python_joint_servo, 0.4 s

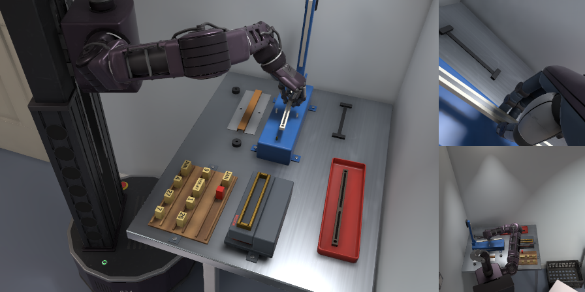R joints 118 32 -121 110 69 -72 101, 535 -106 108, 1 0 -100, 94 -33 0, 8, tips 12 28 104, 20 49 106, 5 50 105, -9 36 47, -18 35 42. Torso joints 562. Base. Camera 350 -996 778, 0 73 -68, 100 1 0
arm.servo_j([2.068, 0.555, -2.111, 1.912, 1.210, -1.248, 1.761])
arm.gripper.move(0.008)
arm.move_thumb(0.012, 0.028, 0.104)
arm.move_index(0.020, 0.049, 0.106)
arm.move_middle(0.005, 0.050, 0.105)
arm.move_ring(-0.009, 0.036, 0.047)
arm.move_little(-0.018, 0.035, 0.042)
torso.move(0.562)
base.move(0.000, 0.000, 0.000)

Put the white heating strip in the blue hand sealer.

arm.servo_j([2.054, 0.552, -2.114, 1.931, 1.197, -1.256, 1.792])
arm.gripper.move(0.000)
arm.move_thumb(0.014, 0.040, 0.100)
arm.move_index(0.019, 0.042, 0.103)
arm.move_middle(0.005, 0.044, 0.103)
